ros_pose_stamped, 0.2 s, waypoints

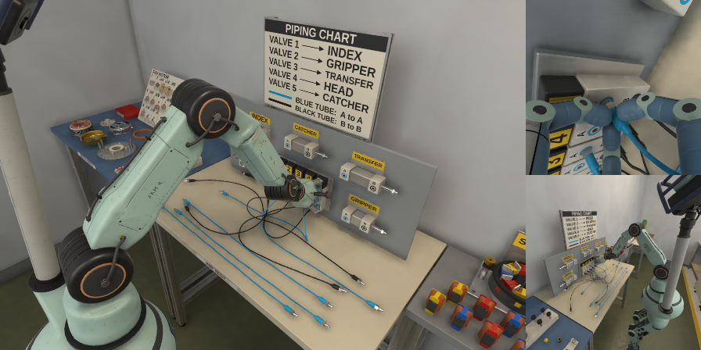R 653 -63 118, 80 7 -59, -59 17 -79, 9, tips 0 -11 130, 13 5 132, -12 5 132. Base. Camera -125 -561 799, 61 58 -55, 69 -72 0
pose: {position: {x: 0.6527, y: -0.0630, z: 0.1185}, orientation: {x: -0.587, y: 0.671, z: -0.265, w: 0.367}}
gripper: {position: 0.0094}
thumb: {thumb_x: 0.0000, thumb_y: -0.0106, thumb_z: 0.1296}
index: {index_x: 0.0135, index_y: 0.0048, index_z: 0.1318}
middle: {middle_x: -0.0122, middle_y: 0.0049, middle_z: 0.1324}
base: {forward: 0.0000, left: 0.0000, turn_left: 0.000}

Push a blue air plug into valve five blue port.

pose: {position: {x: 0.6524, y: -0.0629, z: 0.1172}, orientation: {x: -0.587, y: 0.671, z: -0.264, w: 0.366}}
gripper: {position: 0.0177}
thumb: {thumb_x: 0.0000, thumb_y: -0.0147, thumb_z: 0.1296}
index: {index_x: 0.0164, index_y: 0.0070, index_z: 0.1317}
middle: {middle_x: -0.0151, middle_y: 0.0068, middle_z: 0.1323}
base: {forward: 0.0002, left: 0.0000, turn_left: 0.000}
